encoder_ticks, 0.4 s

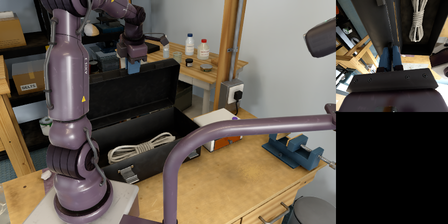R joints 3 10 2 102 12 58 39, 402 26 344, 19 18 -97, -68 -68 -26, 8. Camera -333 -285 661, 82 21 -53, 25 -97 0
2080,2161,2071,3206,2183,2709,2489,8

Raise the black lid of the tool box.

1956,2368,2082,2902,2031,2924,2680,0
